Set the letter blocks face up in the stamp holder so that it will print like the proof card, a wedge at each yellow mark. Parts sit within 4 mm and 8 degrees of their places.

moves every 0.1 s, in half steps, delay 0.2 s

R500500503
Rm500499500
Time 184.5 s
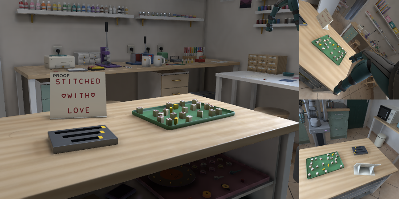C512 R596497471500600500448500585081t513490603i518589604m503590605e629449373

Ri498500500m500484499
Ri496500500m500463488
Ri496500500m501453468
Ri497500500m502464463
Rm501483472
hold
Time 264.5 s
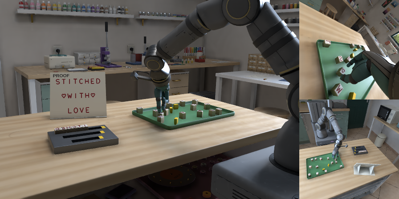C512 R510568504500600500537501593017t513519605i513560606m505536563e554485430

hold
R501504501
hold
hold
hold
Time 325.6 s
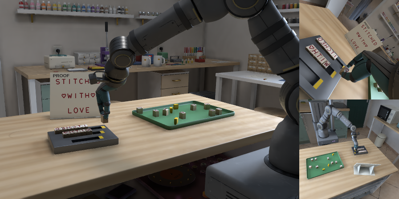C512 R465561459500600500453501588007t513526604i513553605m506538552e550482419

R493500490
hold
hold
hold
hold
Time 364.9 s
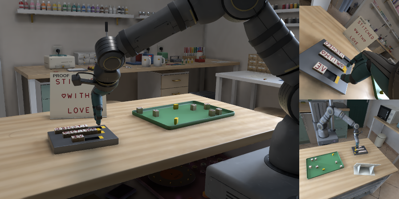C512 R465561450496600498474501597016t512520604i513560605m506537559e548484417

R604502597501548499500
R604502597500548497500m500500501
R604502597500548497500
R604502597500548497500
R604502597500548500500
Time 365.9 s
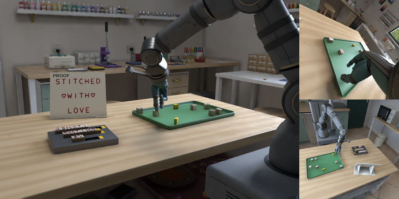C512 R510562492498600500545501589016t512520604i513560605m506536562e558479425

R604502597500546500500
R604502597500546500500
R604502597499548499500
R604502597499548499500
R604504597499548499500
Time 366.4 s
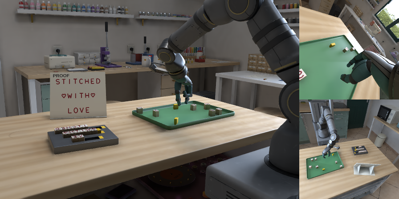C512 R532563513498600500573501568016t512520604i513560605m506536562e557482433

R601504594500546500500e508548575
R587502580501540499500e512548568
R570502563501532499500
R547500544500520500500
R531500528500512500500
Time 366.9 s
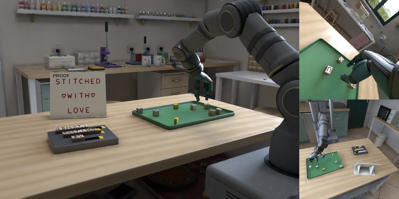C512 R553563532499600500592501540016t512520604i513560605m506536562e558492448

R518500515500508500500
R509500508
R504500504
hold
hold
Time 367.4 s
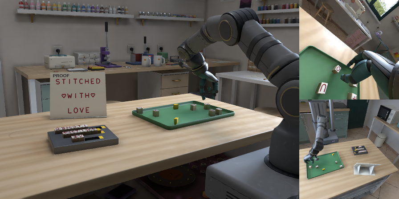C512 R559563537499600500595501531016t512520604i513560605m506536562e559497454

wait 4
R499500499
hold
hold
hold
R501504507
R502510516
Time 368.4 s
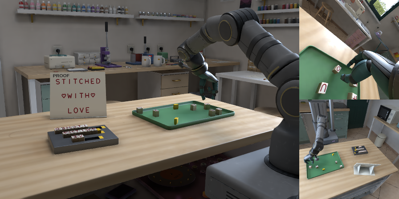C512 R559564537499600500595501532016t512520604i513560605m506536562e559497454

R502520521
R500528520
R501530513
R501528507
R501520501
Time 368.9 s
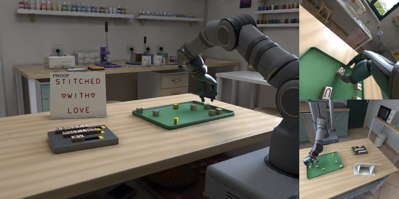C512 R559567541499600499595501532016t512520604i513560605m506536562e559500457

R500514500
R500508500
hold
hold
hold
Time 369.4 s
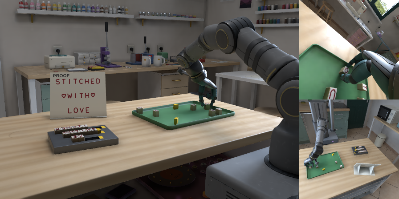C512 R559571541499600500595501532016t512520604i513560605m506536562e558502458

Rt501502500i500498500
R500500500t501504500i500495500
Rt500504500
Rt500504500i500495500
Rt500504500i500495500
R501498501i500495500
R503488500t500502499i500497499
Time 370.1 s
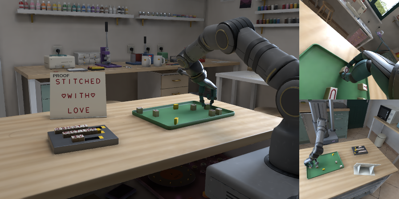C512 R559571541499600500595501532009t513524604i513555605m506536562e558503458

R501476499t500507498i501492497m500500498
R500450497t501513496i502488496m500500497
R493432493500498500500
R473430473500486500500t501514496i502488496m500500497
R447442448500474500500t501513496
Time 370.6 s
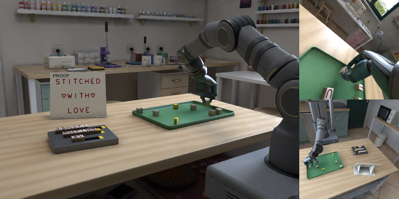C512 R559566541499600500595501532007t513525604i513553605m506537560e558501457

R422466423500462500500m500500497
R409486410500456500500
R403500402500452500500
R402504400500452500500m500500497
R402506400499452499500
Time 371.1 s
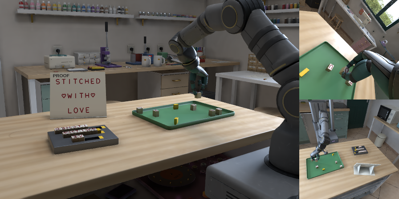C512 R545557527499600500585501553007t513525604i513553605m506537557e558489445

R400506402497452500500
R400504402499452501500m500501498
R400504402499452501500
R402504400500452500500
R400506402500450500500
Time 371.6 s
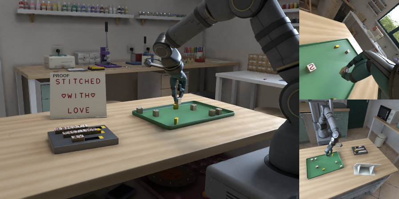C512 R523558506499600500561501580007t513525604i513553605m506537553e559481431

R402504403500450500500
R402504403497450500500
R400504402497452500500
R400506402499452501500
R400506402500452500500
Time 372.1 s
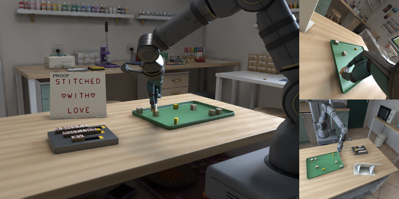C512 R502559484500600499527501596007t513525604i513553605m506538553e559478423

R403504402500452500500
R402504403500452500500
R402504403499452501500
R402504403499450501500
R405504406499452501500
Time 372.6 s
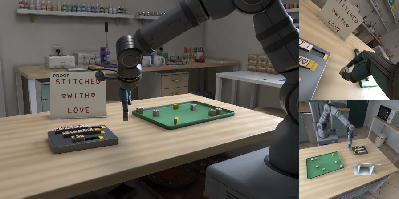C512 R480560462501600500491500600007t513525604i513553605m506538553e554480419

R418504418499458501500
R433502434499468501500
R456500456499478501500
R473500473500486500500
R486498486500492500500
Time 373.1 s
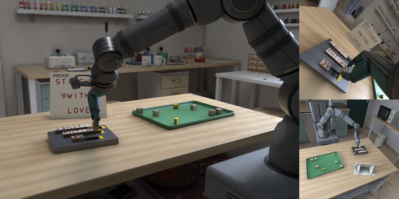C512 R461561444501600499461501592007t513525604i513553605m506538553e547484416

R493500493
R497498497500498503500
hold
hold
hold
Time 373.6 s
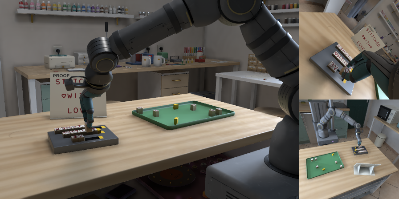C512 R458561441500600499456501590007t513525604i513553605m506538553e545486415

R501500501
hold
R500504503497500503500
R499508501496502507500
R499512501
R499512501
R499514501
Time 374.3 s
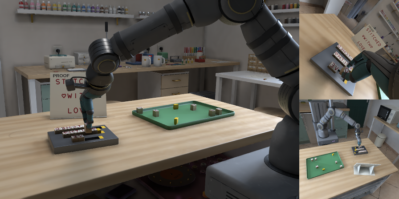C512 R458562441498600498457501590007t513525604i513553605m506538553e546485415

R501512501
R501512501
R500512500
R499514501
R500512500
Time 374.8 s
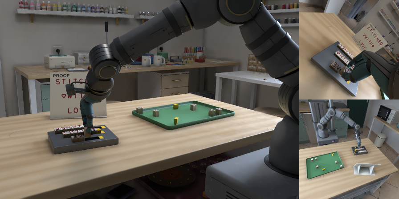C512 R458565441497600498457501590007t513525604i513553605m506538553e545486415

R501510501
R501510501
R499510501
R497510500
R497508500
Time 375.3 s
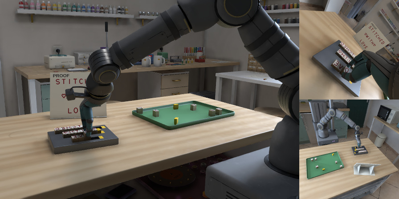C512 R458568441497600498457501590007t513525604i513553605m506538553e544487415

hold
R501502501
hold
hold
hold
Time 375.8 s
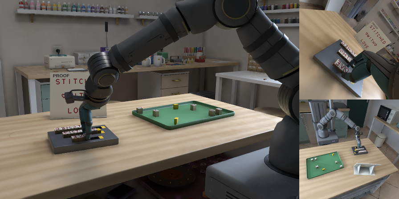C512 R457570441497600498457501590007t513525604i513553605m506538553e543488415

R501500501t501506499i501494499
Rt500499500i500501500
hold
Rt500498500i500501500
R501490501t500498500i500502500
R501478501t500497500i500503500
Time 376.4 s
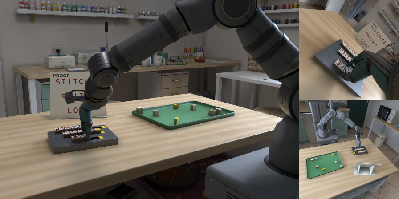C512 R457570441497600498457501590010t513524604i513555605m506538553e543488415

R504458507500496500500t500497500i500503500
R507446518501490499500i500503500m500499504
R519454544501476496500t500498500m500498506
R529472568504462493500m499498506
R539490592507450490500i500501500m499500505
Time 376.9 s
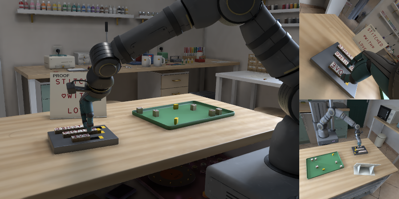C512 R458563442497600498454501589015t512520604i513558605m506537555e545486416

R542498600507442490500m500501504
R544502606508440491500m500500502
R546502607510438493500m500500502
R546504607513438493500
R546504607513438493500e549512587
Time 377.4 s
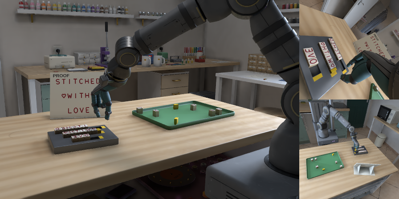C512 R466561462504600503424501565016t512520604i513560605m505536561e554481425

R546504607513438493500
R547502609513438496500
R549502610513438499500
R549502610513438499500
R549502610514440500500
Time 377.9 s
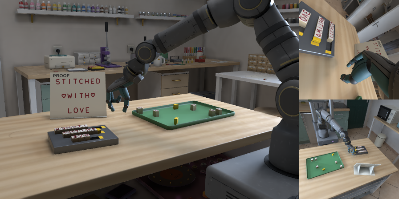C512 R476562485505599515403501524016t512519604i513560605m505536562e564484443

R550502609513440501500
R550502609514438503500
R549502607514440503500
R542504592513448504500
R533504572509458503500
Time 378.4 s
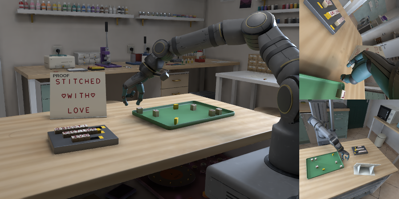C512 R485563509496597524402501478016t512519604i513560605m505536562e577499463

R524504549506472503500
R516502530504482501500
R509500517503490500500
R506500508503494500500
hold
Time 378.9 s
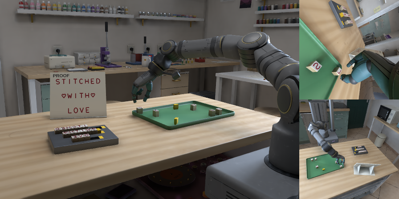C512 R491563522487595527411501455016t512519604i513560605m505536562e577513470

hold
hold
R499506499
R496514496
R496522496
R496528496
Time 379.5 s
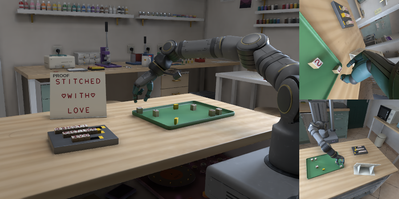C512 R492564522486595528412501453016t512519604i513560605m505536562e577514471

R499528499
R500524497
R500516500
R500510500
hold
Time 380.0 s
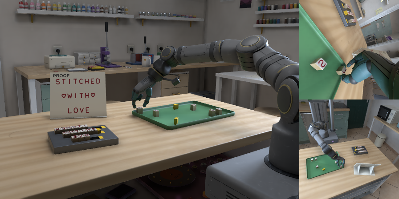C512 R491569522486595528412501453016t512519604i513560605m505536562e577516471

hold
hold
R503500500t500502500i500497500
R503502500t500504500i500495500
Rt500504500i500495500
R500500500t500504500i500494500
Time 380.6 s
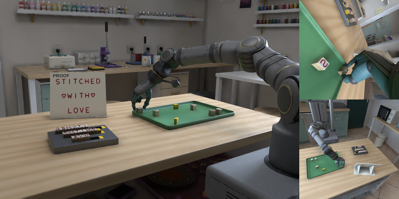C512 R491571522486595528412501453015t512520604i513559605m505536562e577516471

Rt500504500i500494500
Ri500494500
R500488500t501503499i501495498
R500476500t501509497i502491496m500500498
R500452500t501514496i502487495m500500497
